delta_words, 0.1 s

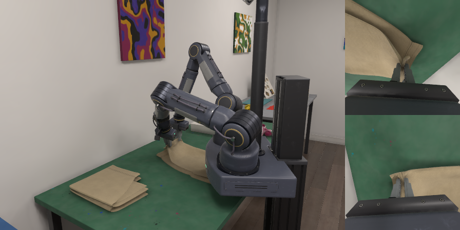R 24 534 1547, -5 99 15, 86 12 -49, 9. L -33 534 1445, 14 88 46, -86 -12 49, 10. Base. Camera 1416, 0 24 97, 100 2 0

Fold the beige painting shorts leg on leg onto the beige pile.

R left 6 down 20 away 1 tipnear 2 tipright 2 close 3 L left 6 down 20 away 1 tipnear 1 tipright 2 close 5 B500500500
